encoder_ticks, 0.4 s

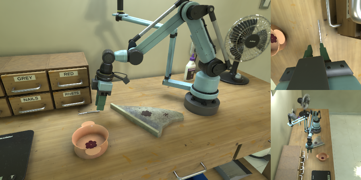R joints 56 34 130 2 78 -10, 275 -388 48, 15 -15 -98, -72 -70 0, 28. Camera 776 -9 456, -81 -35 -47, -42 91 4
2681,2434,3525,2072,2936,1936,28

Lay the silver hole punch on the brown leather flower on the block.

2723,2401,3636,2115,2769,1901,28
